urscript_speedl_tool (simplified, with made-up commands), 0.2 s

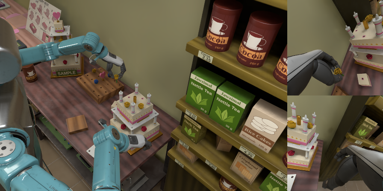R -15 815 563, -9 96 25, 96 1 29, 78, tips 15 0 124, 21 93 125, 4 93 125. L -113 781 976, 0 100 1, -98 0 -19, 17, tips 15 -30 124, 24 -61 125, 6 -62 125. Base. Camera 1007, 2 68 73, 100 -3 0

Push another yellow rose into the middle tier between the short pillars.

right: speedl(in_tool([0.000, 0.000, 0.000, 0.00, 0.00, 0.00]), a=5)
right: rq_move(48)
right: set_thumb([0.000, 0.000, 0.000])
right: set_index([0.000, 0.000, 0.000])
right: set_middle([0.000, 0.000, 0.000])
left: speedl(in_tool([0.206, -0.058, -0.121, 0.01, 0.03, 0.45]), a=5)
left: rq_move(249)
left: set_thumb([0.003, -0.006, -0.002])
left: set_index([-0.002, 0.006, -0.004])
left: set_middle([0.000, 0.000, 0.000])
set_base([0.000, 0.000, 0.00])
